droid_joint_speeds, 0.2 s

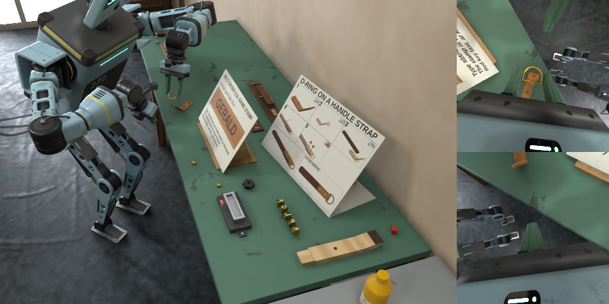R joints 112 50 -82 130 -91 65 -7, 404 -92 53, 4 49 -87, 100 -7 0, 0. L joints 133 31 -90 117 -78 73 -5, 422 29 118, 0 -30 -95, -100 1 0, 41. Torso joints 337. Base. Camera 1265 -1156 967, -35 70 -63, 89 45 0

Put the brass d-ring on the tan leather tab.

[-0.16, 0.32, 0.07, 0.06, 0.10, -0.27, -0.32, 1.00, -0.06, -0.25, -0.10, -0.05, -0.11, -0.03, -0.02, 0.72, -0.009, 0.000, 0.000, 0.00]
